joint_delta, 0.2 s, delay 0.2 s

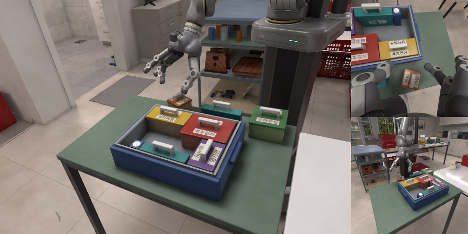R joints -8 23 -30 133 105 23 -44, 575 -137 910, 55 -4 -84, 8 -99 10, 79, tips 0 -53 176, 30 115 165, 0 50 178, -30 114 165. Torso joints 740. Camera 1091 445 1287, -55 -62 -56, -71 70 -9

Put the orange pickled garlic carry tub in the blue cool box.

R442547416565700559354501t500500500i500509493m500501500r500510492
